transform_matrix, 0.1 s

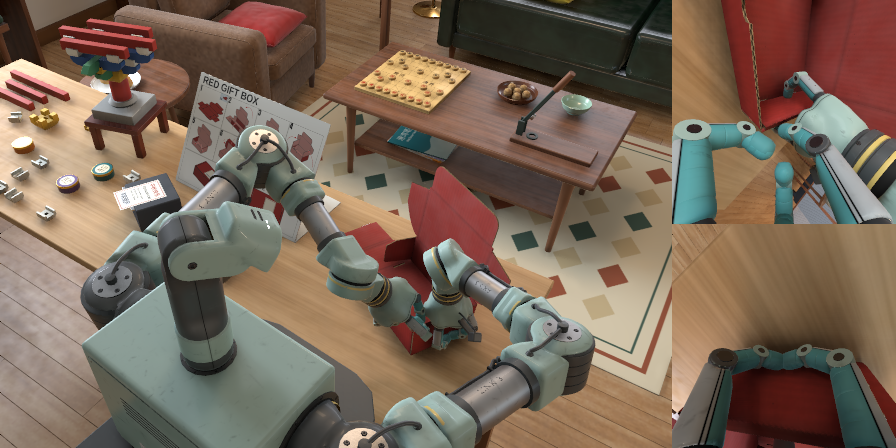R 541 -92 751, 13 -6 -99, -56 82 -12, 4, tips 0 -7 131, 5 2 132, -15 8 133. L 478 -52 842, 54 -31 -79, 84 18 51, 10, tips 0 1 147, 17 -9 109, -16 -9 109. Base. Camera -249 -412 1806, 59 46 -67, 61 -79 0
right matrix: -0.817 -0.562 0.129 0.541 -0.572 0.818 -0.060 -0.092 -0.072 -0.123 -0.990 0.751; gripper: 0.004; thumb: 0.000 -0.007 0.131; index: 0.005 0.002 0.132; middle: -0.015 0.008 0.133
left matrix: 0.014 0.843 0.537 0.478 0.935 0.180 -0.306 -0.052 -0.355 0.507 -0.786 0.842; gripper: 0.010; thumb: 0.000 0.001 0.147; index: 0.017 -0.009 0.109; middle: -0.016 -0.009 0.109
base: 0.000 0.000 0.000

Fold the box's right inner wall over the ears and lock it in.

right matrix: -0.817 -0.561 0.130 0.542 -0.571 0.818 -0.061 -0.092 -0.072 -0.124 -0.990 0.750; gripper: 0.007; thumb: 0.000 0.008 0.119; index: -0.016 -0.009 0.111; middle: 0.008 -0.005 0.113
left matrix: 0.013 0.844 0.536 0.478 0.935 0.180 -0.306 -0.052 -0.355 0.505 -0.787 0.841; index: 0.016 -0.010 0.108; middle: -0.017 -0.009 0.109
